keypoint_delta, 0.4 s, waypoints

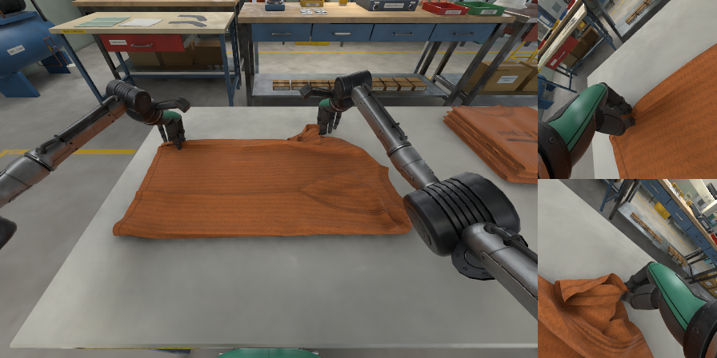R 175 399 584, -1 100 0, 1 0 100, 0, tips 14 45 124, 22 55 127, 4 44 124, -13 47 122, -27 49 109. L -279 405 522, 0 100 -4, 0 -4 -100, 0, tips 15 -36 125, 21 -52 126, 4 -49 126, -13 -47 122, -27 -49 110. Base. Head 0 36. Camera 420, 0 74 68, 100 0 0

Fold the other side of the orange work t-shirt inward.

R501490511498501518498496527t508542472i496470485m502489493r500500500l500500500 L499499502501500499501500499t507454473i498525487m501515491r500500500l500500500 B500500500 E500500
